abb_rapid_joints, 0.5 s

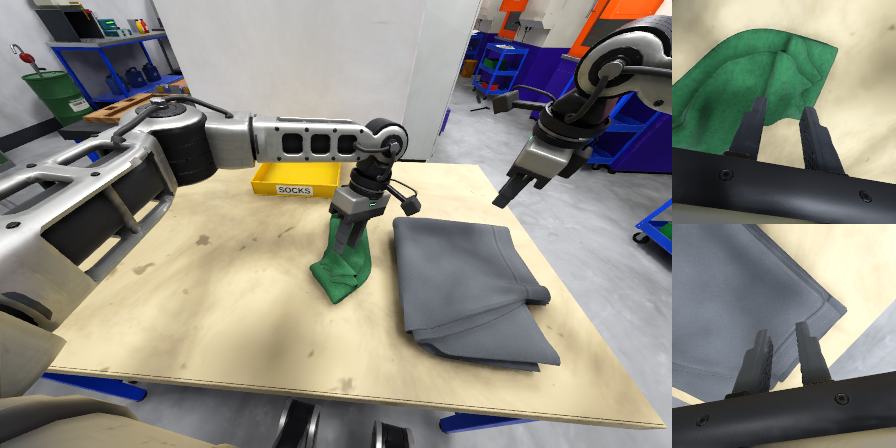R joints 105 47 -95 97 -87 87 -10, 496 -217 181, 18 2 -98, 85 -50 15, 23. L joints 89 13 -96 80 -78 102 -59, 414 55 77, -29 21 -93, -74 56 36, 32. Torso joints 353. Base. Head 11 45. Camera 120 16 428, 70 14 -70, 20 -98 0
T_ROB_R: MoveAbsJ [104.7,47.4,-94.9,97.3,-86.6,87.3,-10.3], vmax, fine, tool0;
T_ROB_R: g_MoveTo 23.0;
T_ROB_L: MoveAbsJ [89.4,12.5,-95.9,79.6,-78.4,102.0,-59.5], vmax, fine, tool0;
T_ROB_L: g_MoveTo 31.6;
Set_torso [352.5];
Set_base [0.0,0.0,0.0];
Set_head [11.5,44.8];

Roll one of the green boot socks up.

T_ROB_L: MoveAbsJ [91.6,18.3,-93.1,82.1,-77.9,100.2,-57.7], vmax, fine, tool0;
T_ROB_L: g_MoveTo 35.6;
